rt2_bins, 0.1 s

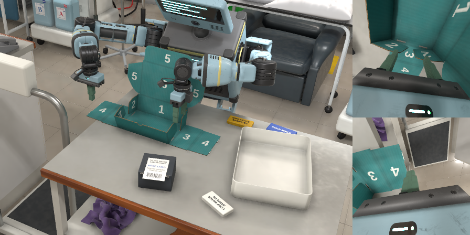R 480 -380 54, 1 1 -100, -9 -100 -1, 0. L 516 44 94, 5 0 -100, -100 7 -5, 67. Base. Camera 2007 538 1114, -79 -27 -55, -35 94 5

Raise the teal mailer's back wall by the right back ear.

0 128 128 120 128 128 127 255 128 128 127 128 128 127 127 128 128 128
